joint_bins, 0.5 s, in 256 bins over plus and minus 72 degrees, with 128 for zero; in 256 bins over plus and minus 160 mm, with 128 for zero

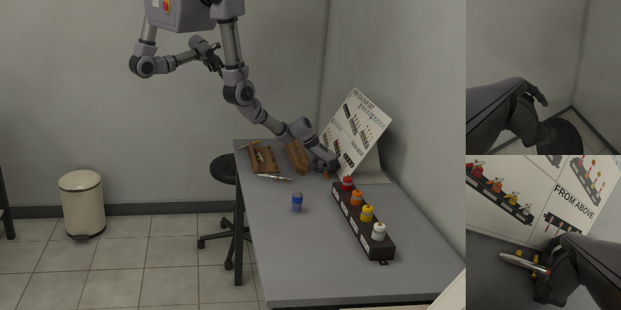R joints 0 6 53 -43 -38 87, 406 -406 0, 2 -2 -100, 58 -81 3, 14, tips 15 26 108, 23 67 109, 5 43 74, -11 40 66, -27 38 59. L joints -23 1 124 -14 -58 63, 388 301 253, 36 -30 -88, -64 -77 0, 28, tips 15 -17 125, 23 -76 126, 5 -43 74, -11 -40 66, -27 -38 59. Torso joints 718. Base. Camera -854 -1513 826, 53 74 -42, 81 -58 1

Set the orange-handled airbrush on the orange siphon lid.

128 128 127 127 129 129 25 128 131 128 127 124 129 128 128 128 128 128 128 128 128 128 128 128 128 128 128 128 74 128 128 128 128 128 128 128 128 128 128 128 128 128 128 128 128 128 128 128
